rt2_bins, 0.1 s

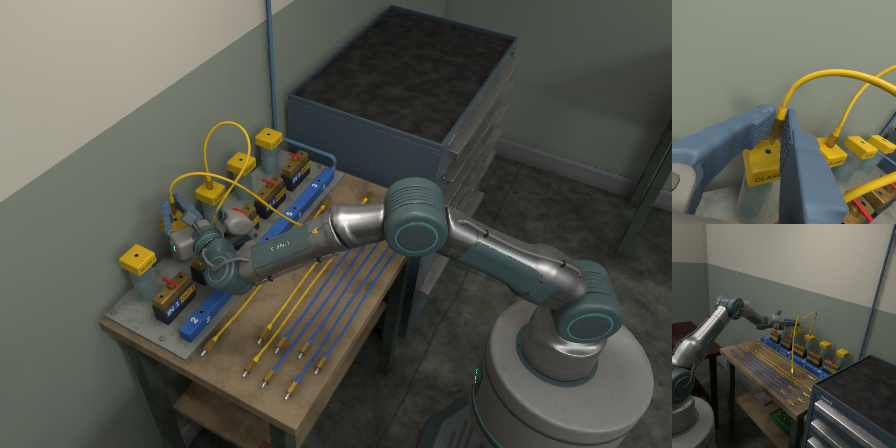R 881 162 182, 88 -47 -1, -47 -88 1, 12. Base. Camera 175 866 1051, 30 -65 -70, -90 -44 3

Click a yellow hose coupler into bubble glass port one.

0 128 128 125 128 128 128 254 128 128 128
